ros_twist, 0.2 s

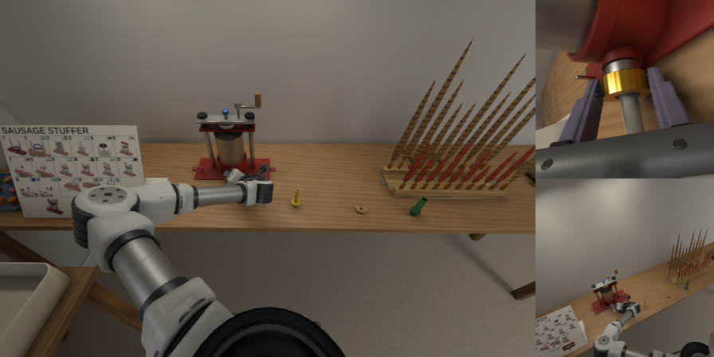R 829 143 39, 71 53 -46, 1 -66 -75, 43. Base. Camera 252 1 612, 71 1 -70, 1 -100 0

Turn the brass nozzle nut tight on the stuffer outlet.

twist: {linear: {x: -0.004, y: -0.002, z: -0.001}, angular: {x: 0.03, y: -0.01, z: 0.00}}
gripper: {position: 0.058}
cmd_vel: {linear: {x: 0.000, y: 0.000}, angular: {z: 0.00}}
